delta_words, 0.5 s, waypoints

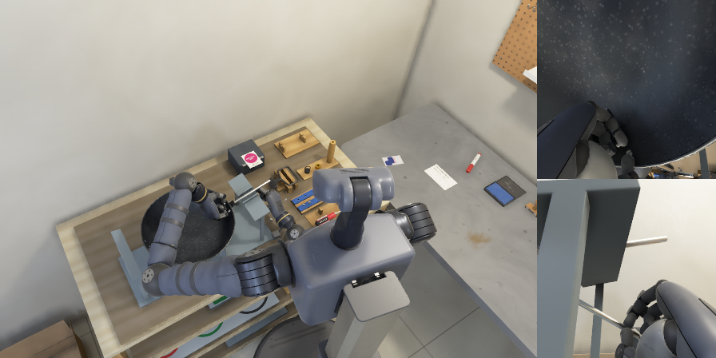R -36 1369 1000, -83 30 48, 5 -81 59, 0, tips 18 40 106, 19 55 107, 7 45 63, -11 43 56, -22 42 51. L -125 1299 910, 70 49 53, 6 -77 63, 3, tips 17 -33 106, 18 -61 108, 6 -43 74, -10 -40 66, -22 -39 60. Base. Camera 1478, 1 78 62, 100 -2 0

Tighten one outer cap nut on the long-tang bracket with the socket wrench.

R right 0 tipaway 0t505524484i508470468r501499500l500500500 L right 1 close 3t500500500i501507500m500500500l500500500 B500500500
